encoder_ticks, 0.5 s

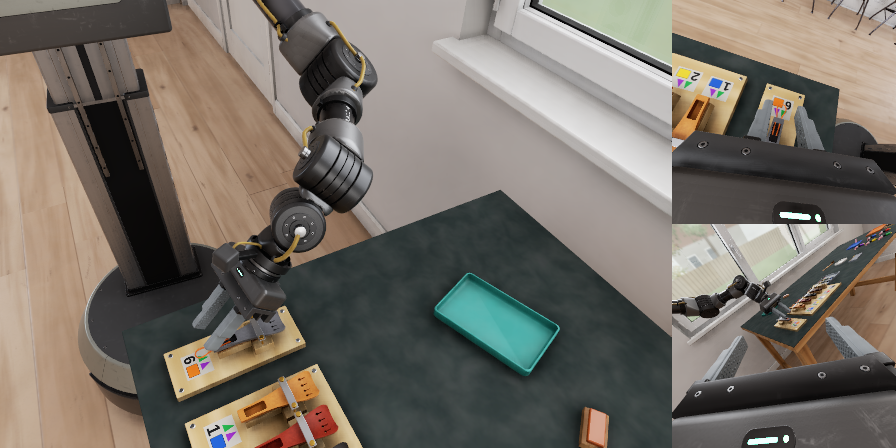R joints -14 47 0 121 -32 16 -122, 428 -245 1002, 55 83 -7, 79 -55 -27, 110. L joints 51 26 -52 68 -63 -1 -148, 610 106 876, 14 -71 -68, -98 -20 0, 32. Torso joints 802. Camera 1048 119 1480, -66 27 -70, 37 93 1
1883,2587,2047,3424,1684,2233,655,110,2629,2343,1462,2824,1329,2042,365,32,802

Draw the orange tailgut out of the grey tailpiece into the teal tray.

1883,2587,2047,3425,1684,2232,655,110,2625,2302,1432,2745,1368,2056,316,28,802
